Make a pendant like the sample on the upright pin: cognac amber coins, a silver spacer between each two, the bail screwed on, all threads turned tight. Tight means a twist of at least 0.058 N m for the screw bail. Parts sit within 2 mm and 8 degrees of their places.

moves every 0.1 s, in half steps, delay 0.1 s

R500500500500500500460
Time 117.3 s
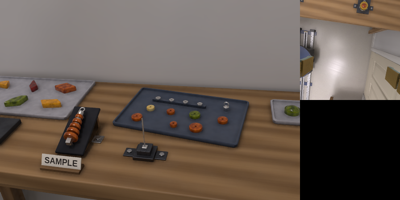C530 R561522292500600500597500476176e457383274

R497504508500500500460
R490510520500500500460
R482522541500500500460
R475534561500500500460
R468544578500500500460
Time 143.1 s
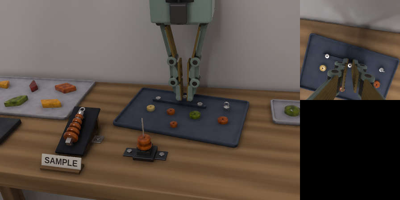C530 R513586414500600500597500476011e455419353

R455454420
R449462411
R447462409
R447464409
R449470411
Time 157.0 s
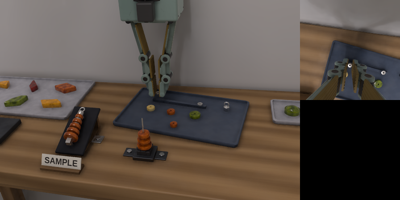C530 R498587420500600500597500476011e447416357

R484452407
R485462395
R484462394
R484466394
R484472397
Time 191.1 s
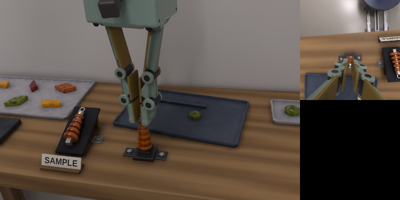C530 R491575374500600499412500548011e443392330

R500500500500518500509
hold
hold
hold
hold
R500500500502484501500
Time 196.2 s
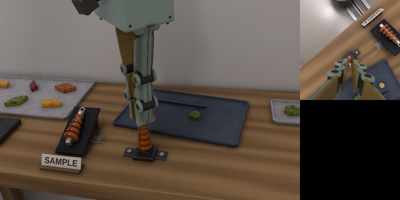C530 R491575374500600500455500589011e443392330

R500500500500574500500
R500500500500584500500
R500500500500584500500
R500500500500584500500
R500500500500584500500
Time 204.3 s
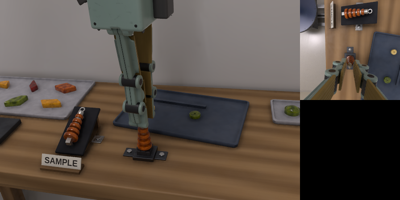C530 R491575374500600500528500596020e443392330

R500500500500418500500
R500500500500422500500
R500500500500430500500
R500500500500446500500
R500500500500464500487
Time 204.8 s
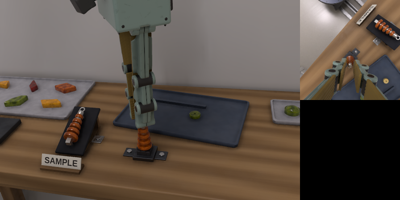C530 R491575374500600500461500592020e443392330

R500500500500482500500
R500500500500498500500
R500500500500516500500
R500500500500532500500
R500500500500554500500
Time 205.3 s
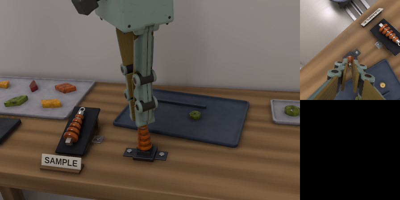C530 R491575374500600499457500590012e443392330

R500500500500574500500
R500500500501584498500
R500500500501584498500
R500500500500584500500
R500500500500584500500
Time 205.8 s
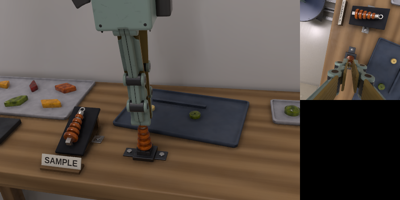C530 R491575374500600500522500597011e443392330

R500500500500584500500
R500500500500584500500
R500500500500584500500
R500500500500586500500
R500500500501586498500
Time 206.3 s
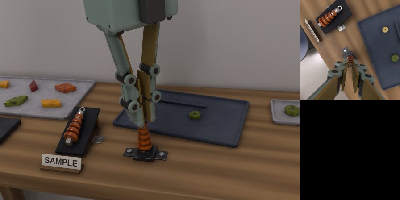C530 R491575374500600500584500555011e443392330

R500500500500584500500
R500500500500584500500
R502500501500584500500
R500500500501584498500
R500500500500584500500
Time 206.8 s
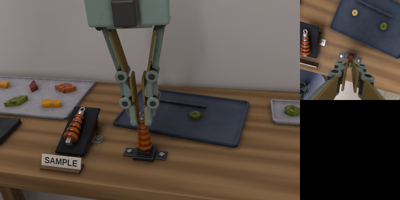C530 R491575374500600500598500482011e443392330

R500500500500584500500
R502500501500584500500
R500500500500584500500
R500500500500584500500
R500500500500584500500
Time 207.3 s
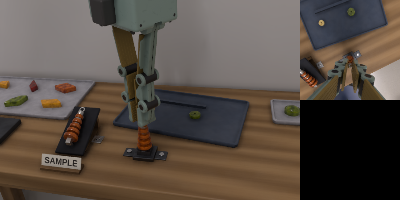C530 R491575374500600500559500419011e443392330

R500500500500586500500
R500500500500584500500
R500500500500584500500
R500500500500584500500
R500500500500584500500
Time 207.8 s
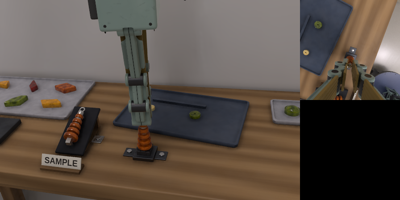C530 R491575374500600500486500401011e443392330

R500500500500584500500
R500500500500584500500
R500500500500584500500
R500500500500586500500
R500500500500586500500
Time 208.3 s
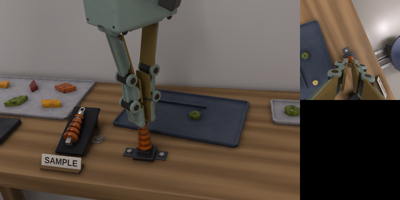C530 R491575374500600500422500438011e443392330

R500500500500584500500
R500500500500584500500
R500500500500584500500
R500500500500584500500
R500500500500578500500
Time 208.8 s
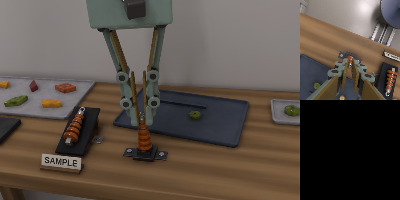C530 R491575374499600500400499509011e443392330

R500500500498572499500
R500500500498556499500
R500500500500540500510
R500500500501520498509
R500500500501508498500
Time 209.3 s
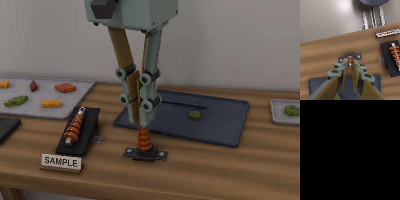C530 R491575374500600500418500557015e443393330

hold
hold
hold
R500500500500484500500
R500500500500466500500
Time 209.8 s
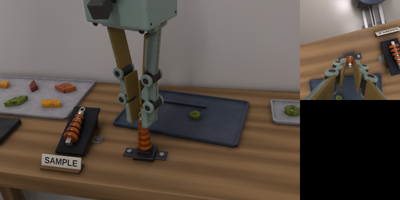C530 R491575374500600500419500558021e443392330

R500500500500444500500
R500500500500426500500
R500500500500416500500
R500500500500416500500
R500500500500416500500
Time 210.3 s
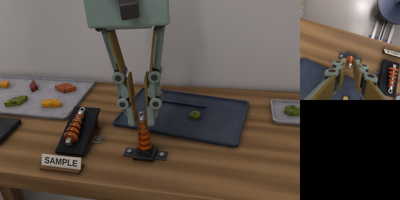C530 R491575374500600500400500502021e443392330

R500500500500416500500
R500500500500416500500
R500500500500416500500
R500500500498416499500
R500500500498416499500
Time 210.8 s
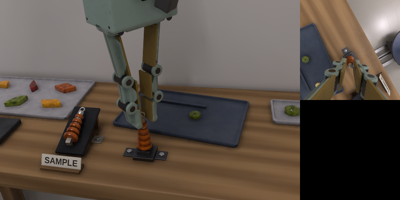C530 R491575374500600500426500433021e443392330

R500500500500416500500
R500500500500416500500
R500500500500418500500
R500500500500416500500
R501500498500416500500
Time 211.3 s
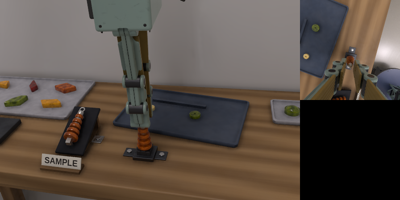C530 R491575374500600500492500400021e443392330

R500500500500416500500
R499500502500416500500
R500500500500416500500
R500500500500416500500
R500500500500416500500
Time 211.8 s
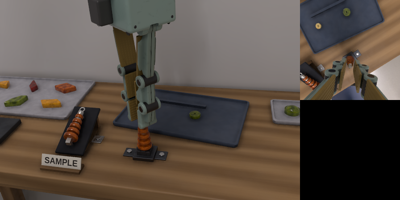C530 R491575374500600500563500422021e443392330

R500500500500416500500
R500500500500418500500
R500500500500416500500
R500500500498416499500
R500500500498420499500
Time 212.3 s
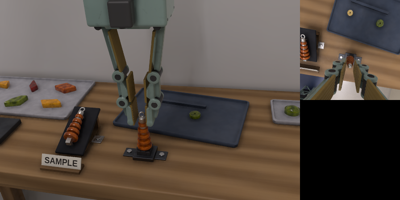C530 R491575374500600500599500487021e443392330

R500500500500428500500
R500500500500444500500
R500500500500460500487
R500500500500478500500
R501500498500494500500
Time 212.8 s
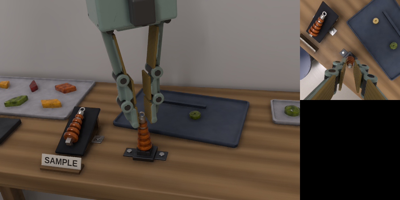C530 R491575374500600500592500539018e443392330

R500500500500514500500
R500500500500530500500
R500500500500552500496
R500500500500572500500
R500500500500582500500
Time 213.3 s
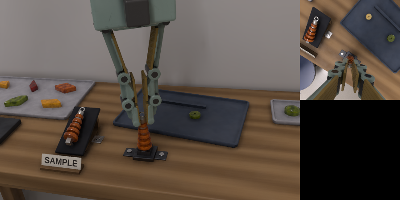C530 R491575374500600500599500513011e443392330

R500500500500584500500
R500500500500586500500
R500500500500588500500
R500500500500586500500
R500500500500584500500
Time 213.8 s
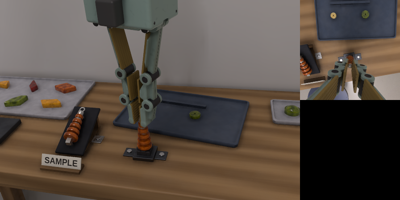C530 R491575374500600500580500440011e443392330

R500500500500584500500
R500500500500584500500
R500500500501586498500
R500500500501586498500
R500500500500586500500
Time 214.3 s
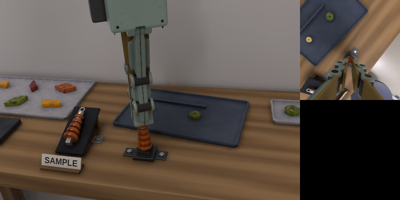C530 R491575374500600500516500401011e443392330

R500500500500586500500
R500500500500588500500
R500500500500586500500
R500500500500586500500
R500500500500584500500
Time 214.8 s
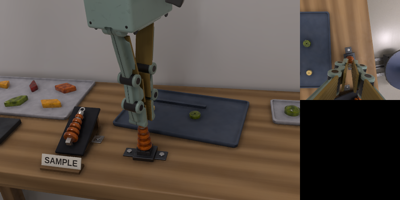C530 R491575374500600500442500418011e443392330

R500500500501584498500
R500500500500586500500
R500500500500588500500
R502500501500588500500
R500500500500586500500
